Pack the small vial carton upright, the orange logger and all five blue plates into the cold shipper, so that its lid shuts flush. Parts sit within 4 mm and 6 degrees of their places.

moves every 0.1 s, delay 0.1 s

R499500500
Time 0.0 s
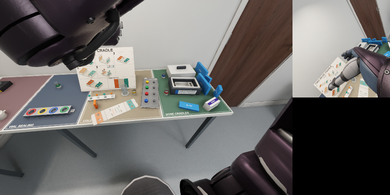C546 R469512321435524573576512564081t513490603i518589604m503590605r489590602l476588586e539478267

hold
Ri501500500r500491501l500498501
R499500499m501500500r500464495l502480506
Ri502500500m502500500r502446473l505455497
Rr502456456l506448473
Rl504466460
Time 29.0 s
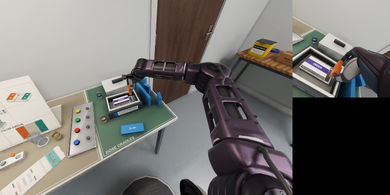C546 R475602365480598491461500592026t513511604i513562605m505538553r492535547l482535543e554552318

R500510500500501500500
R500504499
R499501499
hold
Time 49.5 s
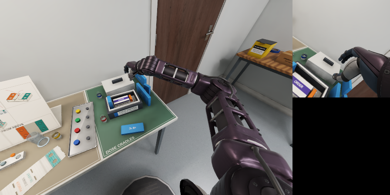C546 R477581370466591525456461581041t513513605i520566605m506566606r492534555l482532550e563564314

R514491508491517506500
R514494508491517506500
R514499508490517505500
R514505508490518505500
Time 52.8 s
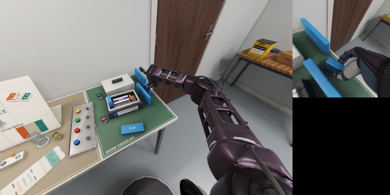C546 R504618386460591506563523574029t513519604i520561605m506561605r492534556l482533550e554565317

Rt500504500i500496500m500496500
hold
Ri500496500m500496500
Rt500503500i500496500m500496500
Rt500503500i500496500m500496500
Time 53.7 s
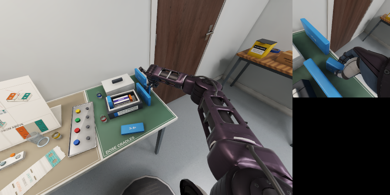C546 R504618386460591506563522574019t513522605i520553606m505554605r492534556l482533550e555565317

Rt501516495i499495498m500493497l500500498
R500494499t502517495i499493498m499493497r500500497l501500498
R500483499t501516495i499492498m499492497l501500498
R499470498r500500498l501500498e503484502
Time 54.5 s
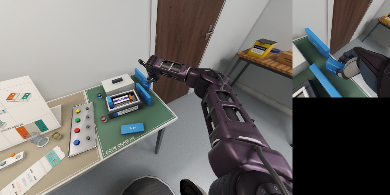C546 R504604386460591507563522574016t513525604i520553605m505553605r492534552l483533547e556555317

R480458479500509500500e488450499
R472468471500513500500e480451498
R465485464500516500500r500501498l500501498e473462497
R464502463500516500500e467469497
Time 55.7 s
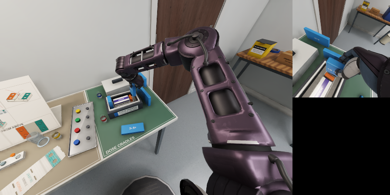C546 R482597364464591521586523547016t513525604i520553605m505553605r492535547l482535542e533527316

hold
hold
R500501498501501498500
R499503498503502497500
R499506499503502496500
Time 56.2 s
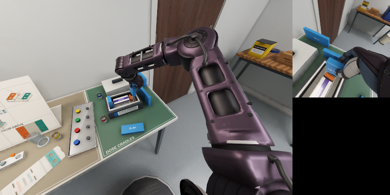C546 R482597364466591522586521546016t513525604i520553605m505553605r492535547l482535542e532527316

R499508499503502497500
R499512499
R500515498501500499500
R500517498
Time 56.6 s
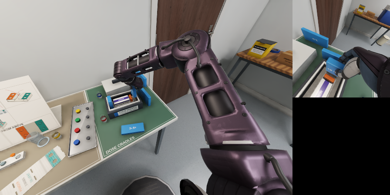C546 R482600364469592525588517544016t513525604i520553605m505553605r492535547l482535542e530529316

R499517498
R499517499
R499517499
R500516499
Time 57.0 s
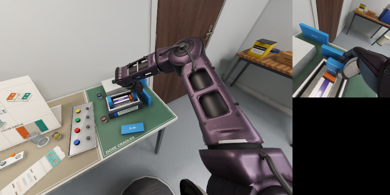C546 R482607364470592525588517545016t513525604i520553605m505553605r492535547l482535542e529533317

R499515499e495507501
R499509499
R499504499
hold
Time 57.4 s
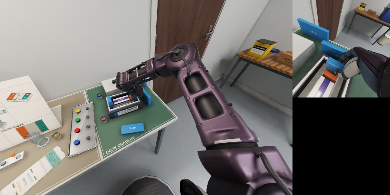C546 R482613364470592525588517545016t513525604i520552605m505553605r492535547l482535542e527537318

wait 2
R500500499t501508498i499496499m500496499
R500499499t500501500i500500501m500500501
Rt500498500i500502500m500502500
R500498499t500496500i500504500m500504500
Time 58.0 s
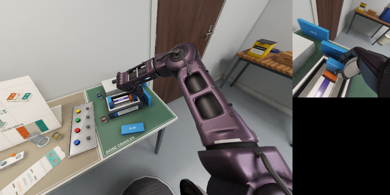C546 R482613364470592525588516545018t513523604i520553606m505554606r492535547l482535542e527537318

R499490499t500490500i500512499m500511499r500500501l500499501
R499480498t500477500i500523500m500522500l500498504
R499472492500495499500t500476500i500525500m500524500r500499505l500499503
R499470485501490498500t500483500r500499504l501498503
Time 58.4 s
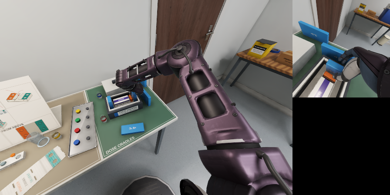C546 R482607363470592525587516546058t513504605i520575606m505574606r492535549l482534545e529533317

R500474479501485497500l501499504
R500479475501482497500r500500502e516477493
R499484474501480497500e515480493
R499486474501480497500r500500502e515481493
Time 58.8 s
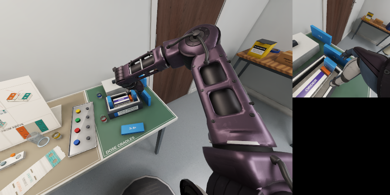C546 R482599356468593520577513563073t513496605i520582606m505582605r492534553l482533549e534526315

R499491475501481497500l500500501e514486494
R498496475502481498500r499500502e512490495
R497503476502481498500e510495497
R497507476501480498500e509498499
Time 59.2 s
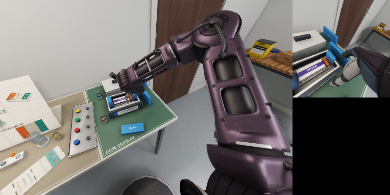C546 R482596346467593514558509581073t513496605i520582606m505582605r492534555l482533550e539519313

R497511477501481498500e511507503
R497513477502481498500e513515506
R498514476502481498500
R498514475502480498500
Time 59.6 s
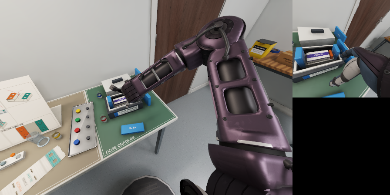C546 R481601336467594506532505595073t513496605i520582606m505582605r491534555l482533550e544523314

R499514474501481498500e510513504
R499514472501480498500e512519505
R501515472502481498500
R501518472502481498500
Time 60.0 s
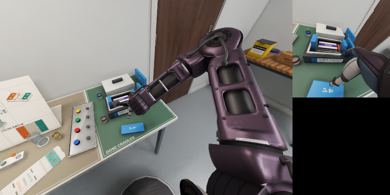C546 R481606327469595500509503600073t513496605i520582606m505582605r491534555l482533550e547527316

R501526474501483499500e508529506
R500532478501485499500e507538507
R501532485501490499500e504535506
R500524493e499523504
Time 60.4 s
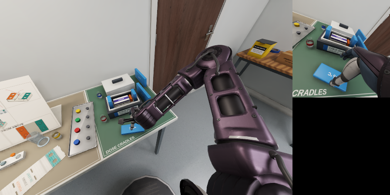C546 R481617317471596496487501599073t513496605i520582606m505582605r491534555l482533550e550538318

R499515497e497513502
R499507499500500500500
R500502499
R500500499
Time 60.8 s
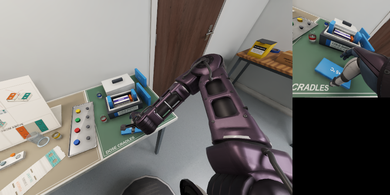C546 R481622316471596495485500599073t513496605i520582606m505582605r491534555l482533550e549545319

hold
hold
R499507499500499500500t500504500i500496500m500495500e504512500
R499514499e507523500
R500518499t500504500i500496500
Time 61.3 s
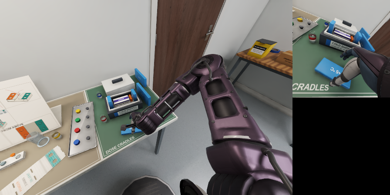C546 R481623316471596495484500599071t513497605i520581606m505581605r491534555l482533550e550546319

R500517500t500502500i500499500
R500514499t500508500i499497500m500496499r500500499l500500499
R499512499t500503500i500499500m500498500r500499500l500501500
R499508499t500509500i500495500m500496500r500500499l500500499
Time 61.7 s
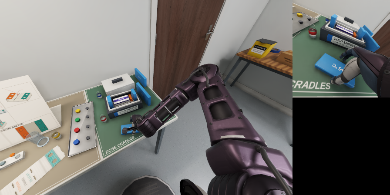C546 R482630316471596495484500599059t513504605i520577606m505575605r491534555l482533550e551554319

R499505499t500496500i500501500m500502501r500500501l500500501
Rm500503500
hold
hold
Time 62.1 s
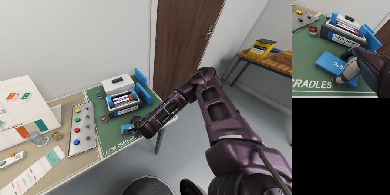C546 R481632316471596495484500599060t513504605i520576606m505576606r491534555l482533550e550555319

hold
Rt500503500i500496500m500495500
hold
Rm500495500
Rt500503500i500496500m500495500
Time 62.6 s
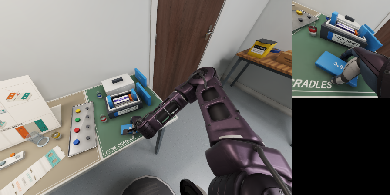C546 R481632316471596495484500599058t513503605i520574606m505574605r491534555l482533550e550555319

Rt500503500i500496500m500495500
Ri500496500m500495500
Rt500503500i500496500m500495500
Rt500498500i500496500m500501500
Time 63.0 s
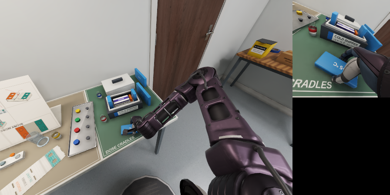C546 R481632316471596495484500599051t513505605i520569606m505569605r491534555l482533550e550555319

Ri500496500m500501500
Rt500504500i500499500m500498500l501500499
Rt500512500i500498500m500494499r500500498l501500498
Rt501518498i500495499m500491498
R500498500t501516499r500500498l501500498
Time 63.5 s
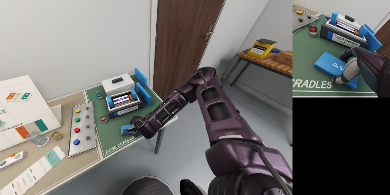C546 R481632316471596495484500599049t513506605i520568606m505568605r491534554l482533549e550555319

R500489499t501516498i499492499m500491498r500500498l501500498
R499478499r500500498
R499466500500499501500r500500498l500500498e505472498
R498458503r500500498l500500498e507462497
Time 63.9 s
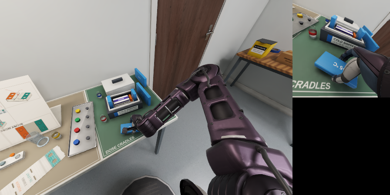C546 R481625316471596495484500599048t513507604i520568605m505568605r491534552l483533547e552550319

R497454509500497500500e509457494
R494455516500495499500r500500498l500500498e511459492
R490461528501491500500e511463490
R487468537500490500500r500501498l500501498
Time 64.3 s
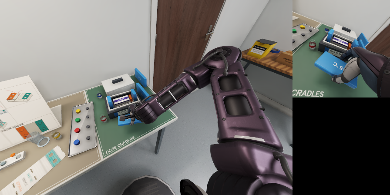C546 R479609322472596493477500597048t513507604i520568605m505568605r492534550l482533545e556535316

R483475544500490500500
R479480547500491500500e494491499
R477486548501493500500
R476490548501494500500r500501499l500501499
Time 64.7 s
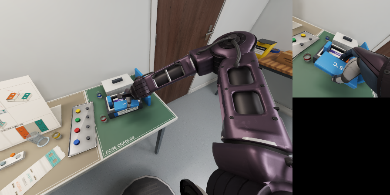C546 R472600340473596489465501594048t513507604i520568605m505568605r492535548l482534543e553529315

R477494546501496500500e477506506
R479499541501496500500e478513507
R484506530
R490510519
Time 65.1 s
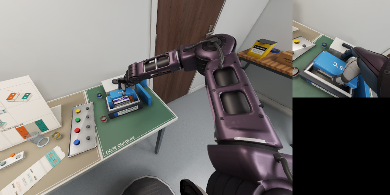C546 R465599355473596488460500592048t513507604i520568605m505568605r492535548l482535543e546531317

R495508508
R498504501500500500500
R499501499
hold
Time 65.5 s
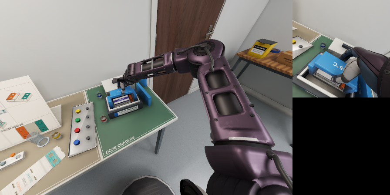C546 R463602359473596488460500592048t513507604i520568605m505568605r492535548l482535543e542535318

hold
hold
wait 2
R498504500499499499500
R497509500498499498500
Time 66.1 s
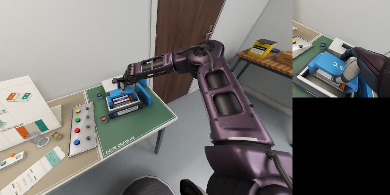C546 R463602359473596488460500592048t513507604i520568605m505568605r492535548l482535543e542535318

R497514500
R499516500
R500518499
R500519499
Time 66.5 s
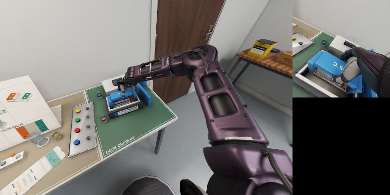C546 R463608360475596486459503591048t513507604i520568605m505568605r492535548l482535543e540538319

R499518499
R499516499
R499509499
R500503499e497499500
